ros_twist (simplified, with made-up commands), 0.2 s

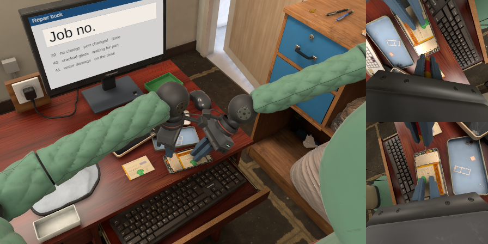R 606 -194 21, 12 66 -74, 99 -17 0, 13. L 632 -115 64, 0 1 -100, -66 75 0, 13. Base. Camera 95 211 824, 58 -40 -71, -53 -85 4

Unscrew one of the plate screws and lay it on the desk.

right_twist: {linear: {x: 0.000, y: 0.000, z: 0.000}, angular: {x: 0.00, y: 0.00, z: 0.00}}
right_gripper: {position: 0.013}
left_twist: {linear: {x: 0.001, y: 0.000, z: -0.006}, angular: {x: 0.00, y: 0.00, z: 0.00}}
left_gripper: {position: 0.000}
cmd_vel: {linear: {x: 0.000, y: 0.000}, angular: {z: 0.00}}
